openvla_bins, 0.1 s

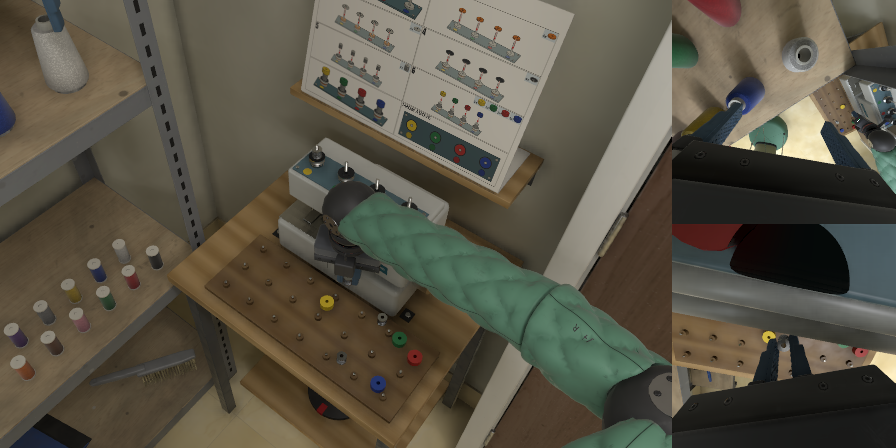R 22 93 1089, 0 55 84, 97 20 -13, 16. L -422 -262 784, -2 63 78, 100 -4 6, 110. Camera 1715, 2 -63 -78

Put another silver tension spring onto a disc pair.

125 114 117 127 133 136 22 128 128 128 128 128 128 255
